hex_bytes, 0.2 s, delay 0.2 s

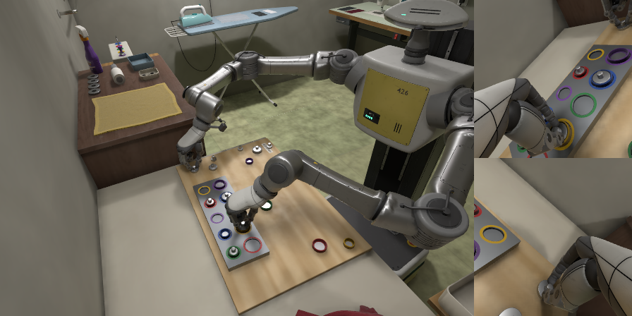R -207 677 817, 0 100 -1, -84 -1 -54, 2, tips 16 38 135, 17 64 136, 7 47 81, -11 43 72. L -29 659 532, 0 100 1, 100 0 3, 3, tips 16 -37 134, 18 -63 136, 7 -49 68, -11 -45 60. Base. Camera 713, -4 62 78, 100 7 0

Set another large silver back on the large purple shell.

8008047EF800800800FFF80D8767EA8097C97E37F87FF7DD7F68007EC8068037D0800800800E7E7F28128007F37D680080180084280080684D800800800
